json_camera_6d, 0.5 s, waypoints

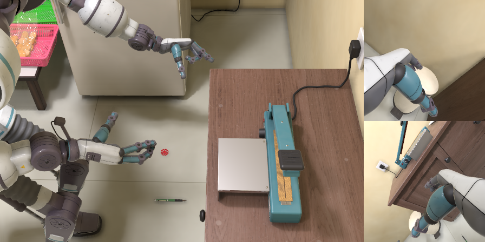R -145 30 1438, 57 -48 66, 77 59 -24, 119, tips 21 -14 152, 30 130 154, 6 130 155. L 60 -214 1940, 57 81 -15, -79 49 -37, 83, tips 21 14 152, 22 -125 154, 8 -54 93. Camera 1879, -5 -65 -76
{"right": {"position": [-0.145, 0.030, 1.438], "rotation": [0.280, -0.647, -0.709, 0.770, 0.593, -0.237], "gripper": 0.119, "thumb": [0.021, -0.014, 0.152], "index": [0.030, 0.130, 0.154], "middle": [0.006, 0.130, 0.155]}, "left": {"position": [0.060, -0.214, 1.940], "rotation": [0.223, -0.325, -0.919, -0.788, 0.495, -0.366], "gripper": 0.083, "thumb": [0.021, 0.014, 0.152], "index": [0.022, -0.125, 0.154], "middle": [0.008, -0.054, 0.093]}}

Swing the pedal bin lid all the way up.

{"right": {"position": [-0.138, 0.107, 1.528], "rotation": [0.280, -0.647, -0.709, 0.770, 0.593, -0.237], "gripper": 0.119, "thumb": [0.021, -0.014, 0.152], "index": [0.030, 0.130, 0.154], "middle": [0.006, 0.130, 0.155]}, "left": {"position": [0.068, -0.137, 2.030], "rotation": [0.223, -0.325, -0.919, -0.787, 0.495, -0.367], "gripper": 0.083, "thumb": [0.021, 0.013, 0.152], "index": [0.022, -0.130, 0.153], "middle": [0.008, -0.054, 0.093]}}
